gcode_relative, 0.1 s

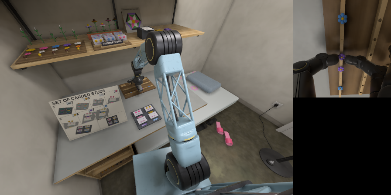R 788 105 813, 5 2 -100, 97 24 6, 12, tips 0 -19 158, 30 114 165, 0 16 160, -30 113 166. Base. Camera 18 186 1496, 67 -15 -72, -22 -98 0

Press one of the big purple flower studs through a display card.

G91 G1 X0.0 Y0.0 Z3.6 A0.0 B0.0 C0.0 S7.9
